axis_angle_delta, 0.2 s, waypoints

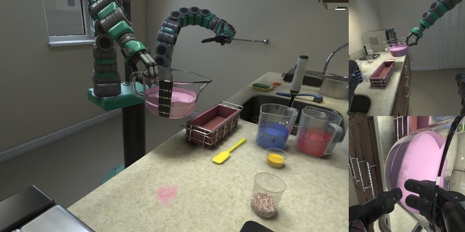R 680 -363 349, 67 12 -73, 70 20 68, 4, tips 0 -14 145, 12 7 145, -12 7 146. L 477 243 450, 33 -94 -7, -94 -32 -15, 126, tips 0 75 145, 12 -74 147, -12 -74 147. Camera 1279 -813 548, -66 63 -40, 67 74 5

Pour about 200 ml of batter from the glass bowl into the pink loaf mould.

right position: -1.9 1.8 1.0; rotation: -0.43 0.19 0.88 3.9; gripper: 0.0; thumb: 0.0 3.1 -1.7; index: 0.0 -1.9 -1.1; middle: 0.0 -1.9 -1.1
left position: 0.0 0.0 0.0
